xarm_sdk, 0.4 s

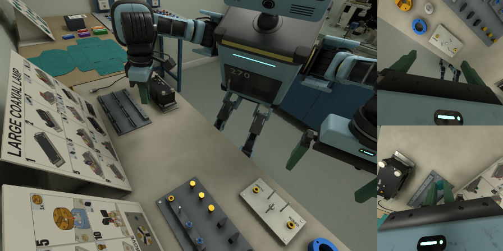R 564 -222 990, 1 -1 -100, 87 49 0, 16. L 617 273 1049, 0 0 -100, 0 -100 0, 110. Base. Camera 912 133 1349, -63 -34 -70, -52 85 6
right.set_servo_cartesian([563.7, -221.5, 989.7, 179.8, 1.0, 119.1])
right.set_gripper_position(122)
left.set_servo_cartesian([617.3, 273.5, 1048.8, -179.8, -0.1, 0.1])
left.set_gripper_position(850)
base.move(0.0, 0.0, 0.0)

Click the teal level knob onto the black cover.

right.set_servo_cartesian([459.3, -272.9, 988.1, 180.1, 0.8, 120.8])
right.set_gripper_position(3)
left.set_servo_cartesian([617.4, 273.4, 1048.7, -179.7, -0.1, 0.1])
base.move(-0.1, 0.0, 0.0)
